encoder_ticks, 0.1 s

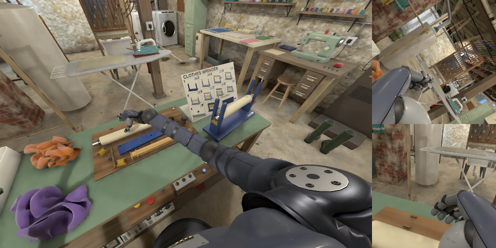R joints 45 5 -40 70 32 -41 38, 698 67 91, 18 60 -78, 96 8 28, 62, tips 15 9 124, 21 85 126, 4 85 125, -13 85 122, -28 87 110. L joints -22 14 42 138 81 -37 56, 414 341 290, 67 -72 17, -73 -68 -3, 96, tips 15 12 123, 21 -106 124, 4 -106 125, -13 -107 122, -28 -104 102. Torso joints 650. Base. Head -26 46. Camera 123 -35 583, 63 -30 -72, -43 -90 0
2561,2107,1593,2848,2413,1586,2483,62,15,9,124,21,85,126,4,85,125,-13,85,122,-28,87,110,1799,2205,2527,3623,2969,1626,2681,96,15,12,123,21,-106,124,4,-106,125,-13,-107,122,-28,-104,102,650,0,0,2048,1755,2568

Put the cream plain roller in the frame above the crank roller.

2555,2101,1594,2839,2404,1594,2488,62,15,8,124,21,85,126,4,86,125,-13,85,122,-28,87,110,1799,2205,2527,3623,2969,1626,2681,96,15,12,123,21,-106,124,4,-106,125,-13,-107,122,-28,-104,102,650,0,0,2048,1755,2568
